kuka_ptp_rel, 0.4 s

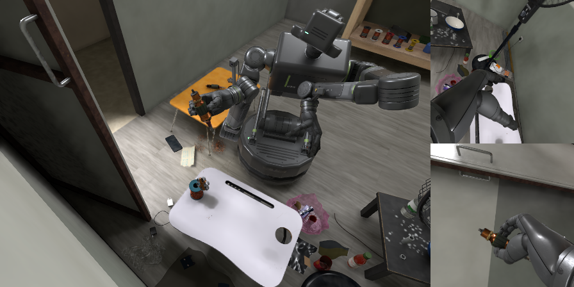R joints 70 8 -5 128 -34 -80 133, 643 -323 958, 92 1 38, 14 -94 -32, 28, tips 15 24 124, 23 67 125, 6 65 125, -10 42 56, -22 42 51. L joints 145 2 -111 141 61 -105 -119, 479 15 714, 77 -48 -41, -33 -86 38, 96, tips 15 12 123, 21 -106 124, 4 -106 125, -13 -107 122, -28 -104 102. Torso joints 18. Camera 1119 -167 1401, -62 -15 -77, -25 97 1

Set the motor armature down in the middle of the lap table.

R: PTP_REL {A1 12.72, A2 6.42, A3 -0.30, A4 -5.26, A5 14.39, A6 -19.33, A7 -22.70}
R: GRIP(13.0)
L: PTP_REL {A1 -0.07, A2 -0.05, A3 -0.07, A4 -0.02, A5 -0.06, A6 0.01, A7 0.04}
